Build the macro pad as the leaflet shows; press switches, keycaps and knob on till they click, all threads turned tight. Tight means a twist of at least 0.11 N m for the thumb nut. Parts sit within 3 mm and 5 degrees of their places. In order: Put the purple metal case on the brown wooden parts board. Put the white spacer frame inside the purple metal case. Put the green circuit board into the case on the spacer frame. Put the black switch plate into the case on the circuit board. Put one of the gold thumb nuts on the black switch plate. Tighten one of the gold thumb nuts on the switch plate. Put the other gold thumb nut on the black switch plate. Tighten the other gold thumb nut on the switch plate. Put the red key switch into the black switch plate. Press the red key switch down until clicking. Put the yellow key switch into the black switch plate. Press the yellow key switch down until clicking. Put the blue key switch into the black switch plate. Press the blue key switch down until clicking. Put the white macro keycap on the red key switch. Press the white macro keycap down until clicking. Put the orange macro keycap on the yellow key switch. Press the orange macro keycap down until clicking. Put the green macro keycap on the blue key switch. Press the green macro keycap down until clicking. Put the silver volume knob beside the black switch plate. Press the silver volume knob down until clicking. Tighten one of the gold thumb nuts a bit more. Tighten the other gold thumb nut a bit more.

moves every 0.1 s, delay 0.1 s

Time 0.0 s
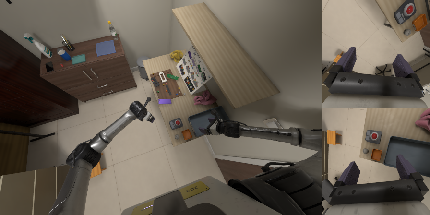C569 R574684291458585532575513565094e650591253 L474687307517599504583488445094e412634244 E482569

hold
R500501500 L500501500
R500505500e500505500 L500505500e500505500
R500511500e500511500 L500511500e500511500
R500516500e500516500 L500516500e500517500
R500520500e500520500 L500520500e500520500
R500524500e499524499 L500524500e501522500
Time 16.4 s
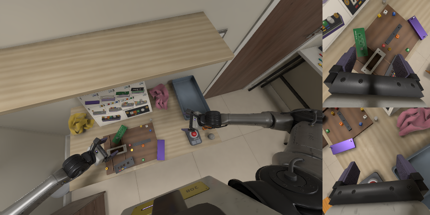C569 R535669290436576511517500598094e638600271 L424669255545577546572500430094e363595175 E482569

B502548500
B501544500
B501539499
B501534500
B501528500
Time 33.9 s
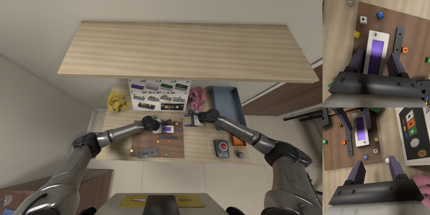C569 R549687295433575503504500600062e632623239 L513702284558581497496498400062e415643253 E500569

hold
L500499500
L500493500
L499485500
L496479502499497501500
L493477505498494503510
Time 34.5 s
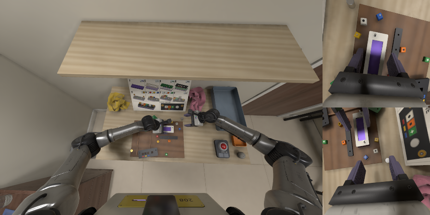C569 R549687295433575503504500600062e632623239 L513699284558581497497498400062e414642253 E500569

L488484508497489505500
L483493510496485506500
L478501511495482508500
L475504513495479509500
L471506516494475510500
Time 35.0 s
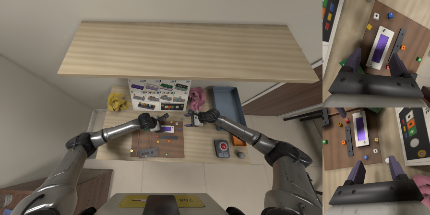C569 R549687295433575503504500600062e632623239 L506692288550587504519493402072e409640253 E500569

L469506517493473511500
L471506516493475511500
L475504513495479509500
L482503509496484507500
L488502506497489505500
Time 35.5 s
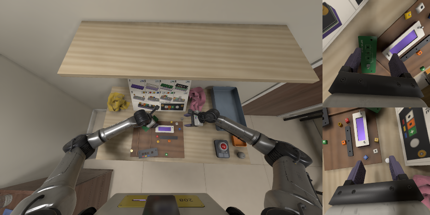C569 R549687295433575503504499600062e632623239 L491695297529595511561490421072e407641250 E500569

L494501503
L498500501500499501500
hold
hold
L501508500500500500494
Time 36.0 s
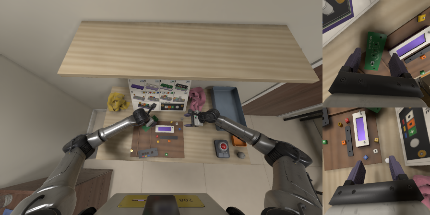C569 R549687295433575503504500600062e632623239 L487695298524596512569492428072e407641250 E500569

L500516500
L500520499
L500518500501500500500
L500514500
L500510500500500500494
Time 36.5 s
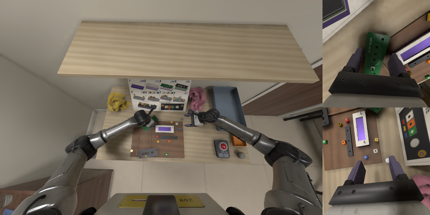C569 R549687295434575503504500600062e632623239 L487703298524596512569492428066e409643249 E500569

L500506500500500500500
L500502500500500500494
hold
L500499500500500500494
hold
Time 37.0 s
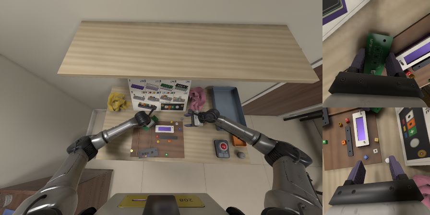C569 R549687295433575503504500600062e632623239 L487706298524596512569492428054e410643248 E500569

L500500500500500500494
hold
L500499500
L500492500
L500485500500499500500
L501478500500496500500
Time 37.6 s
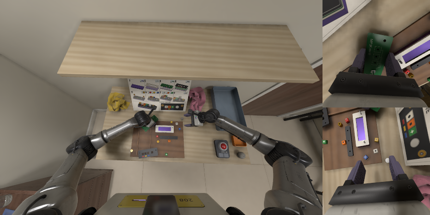C569 R549687295433575503504500600062e632623239 L487703298524596512569492428052e410643249 E500569

L502476498499492501500
L504481496498488501500
L505490495497484501500
L506496493496482501500
L507499493496479501500
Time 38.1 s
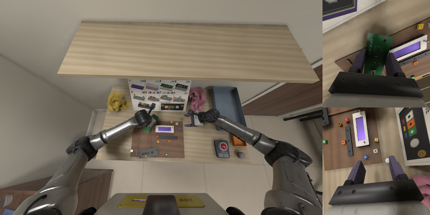C569 R549687295433575503504500600062e632623239 L489694296519597513583491445052e410643248 E500569

L508499492495475502500
L509500490495471502500
L510500489495469502500
L510500488495467502500e518509494
L510499489496467502500e512501505
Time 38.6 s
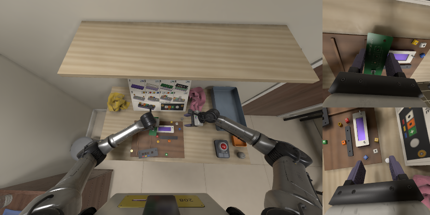C569 R549687295434575503504500600062e632623239 L493694291510599512599491493052e419650243 E500569

L510499490497467503500e508497511
L510499489497467503500e508495514
L510499488498466502500e508495514
L510499489499466502500e508495514
L510499489499467503500e510495515
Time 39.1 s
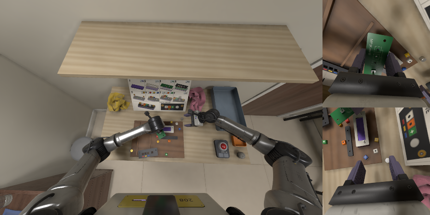C569 R549688295434575503504500600062e632623239 L499694285499599510585496553052e424649248 E500569

L510499489499467503500e512494515
L510500488499466503500e512494514
L510499488500467504500e513494515
L509499489501468504500e514498509
L508499491501471503500e514504498
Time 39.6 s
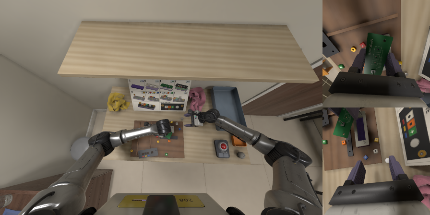C569 R549688295433575503504500600062e632623239 L504693279487599505539500592052e430646255 E500569

L508500492500476502500
L506500493500482502500
L504499495500488502500
L501499498500494501500
L500500500
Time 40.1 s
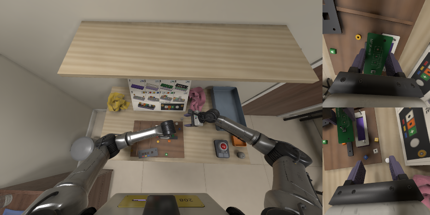C569 R549687295434575503504500600062e632623239 L507693275482598501505500600052e437649252 E500569

hold
hold
L501501506
L501501512
L502502518
R500500500 L502504520
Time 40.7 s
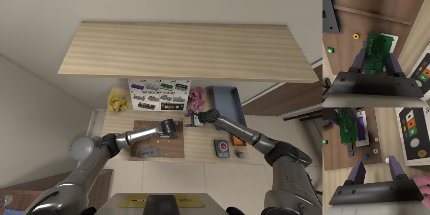C569 R549687295433575503504500600062e632623239 L507694278482598500504500600052e437648253 E500569

L501508515
L500511508501500500500
L500512502
L500511500
L501508500
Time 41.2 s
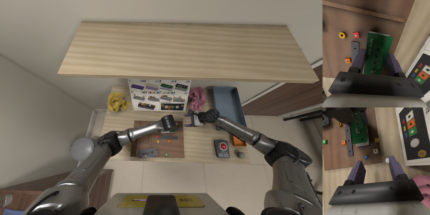C569 R549688295433575503504500600062e632623239 L508698284482598501504500600052e440647255 E500569

L500506500
L500505500
L500505500
L500504500
L500504500
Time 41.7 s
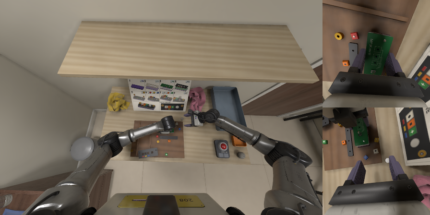C569 R549688295433575503504500600062e632623239 L508702284482598501504500600052e440648254 E500569

hold
hold
L500500500
hold
hold
hold
L500501500500500500510
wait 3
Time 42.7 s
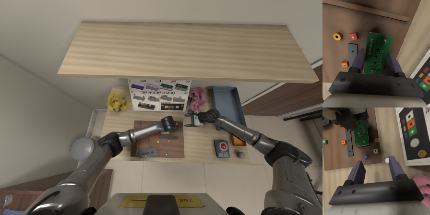C569 R549688295433575503504500600062e632623239 L508703284482598501504500600052e440648254 E500569

hold
hold
L500498500
L500492500
L500485501500501500500
L498479501500505499500
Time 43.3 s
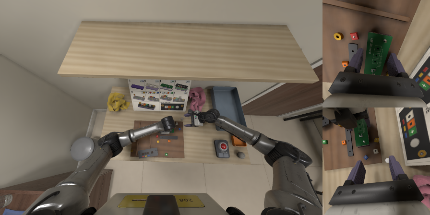C569 R549688295433575503504500600062e632623239 L508702284482598501504500600062e440648254 E500569

L496477502500509498500
L495484502500514497500
L494492503501517496500
L493497504501520495500
R499500499500500500510 L491499504501524495500
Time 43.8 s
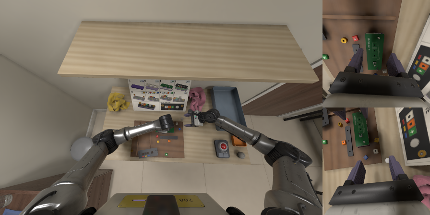C569 R549688295433575503504499600062e632623239 L506693285487599505523498597062e434645258 E500569

R494501496 L490499505501528494500
R488501491500499499500 L489499506501531493500
R479502484500498498500 L488499505501532492500
R473502480500498498500 L488499505502533492500
R466503474499498498500 L489498505503534493500e473482508
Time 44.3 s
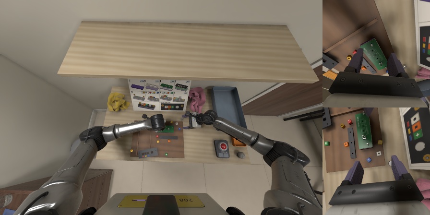C569 R544688291435576502502499600072e630624239 L501692288503600509568491572062e421639261 E500569

R462504471499497497500 L489498505503533493500e475481508
R460504470500497496500 L488498506504533493500e476482506
R460504470500497496500 L487498505506533494500e477483504
R461504469500497497500 L488498504508533494500e478483503
R461503469500497497500 L489498505509532493500e479483502
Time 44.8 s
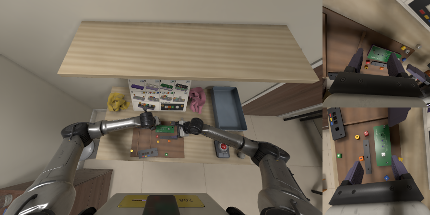C569 R524690277439579498497500600072e622633240 L494691291521597509596477518062e407630265 E500569

R461503470500497497500 L488498506510532494500
R460504470500497497500 L487498505510532494500
R460504469500497496500 L488498505511531493500
R460503469500497496500 L488498505513531493500
R460503470499497497500 L488497505514531493500e485481502
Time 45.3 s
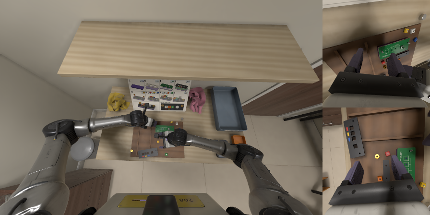C569 R502692260444583495492500600072e606645239 L488690293539592509585468457062e397621265 E500569

R462504471499497497500 L488497505514530493500e486479504
R466504474500497497500 L488498506515529493500e488480504
R470503477500497497500 L489498505516529492500
R478501483500498498500 L489497504515528492500
R485501488500499499500 L489497504514527493500e495481508
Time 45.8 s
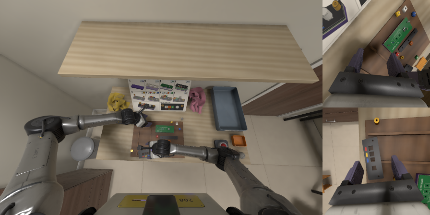C569 R483694246450586492486502599072e587653236 L482689296555583506544478413062e390611267 E500569

R493501494 L491498503513525493500e496485506
L492498503512522494500
R500500500 L494499501510517495500
L496499500507512497500
L497500500503507498500
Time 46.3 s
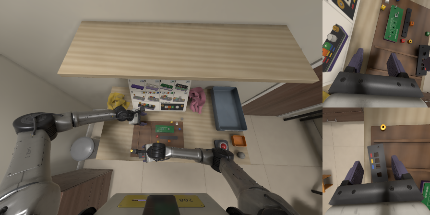C569 R479694242450586491485502599072e582655235 L477688298566575499502497400062e387606267 E500569

L499500501501503499500
hold
hold
R501508500500500500494
R501515499
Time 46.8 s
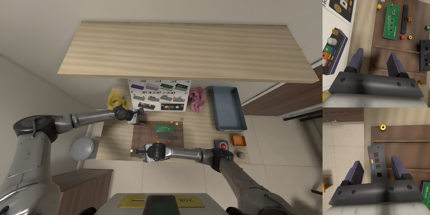C569 R478694242450586491485502599072e582655235 L476688298567574497496500400062e386607266 E500569

R501519499501499500500
R500518499
R500515500
R500510500500500500497
R500505500
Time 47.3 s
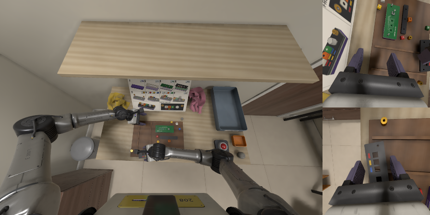C569 R479703242450586492485501599066e582656234 L476688298567574497496500400062e386607266 E500569

hold
hold
R500500500500500500494
hold
R500500500500500500494
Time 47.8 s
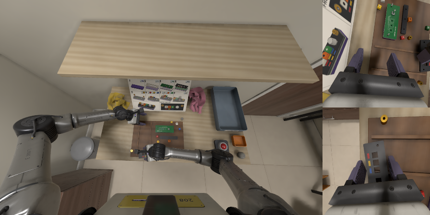C569 R479704242450586492485501599057e582656233 L476688298567574497496500400062e386607266 E500569

hold
R500500500500500500494
hold
R500498500
R500492500
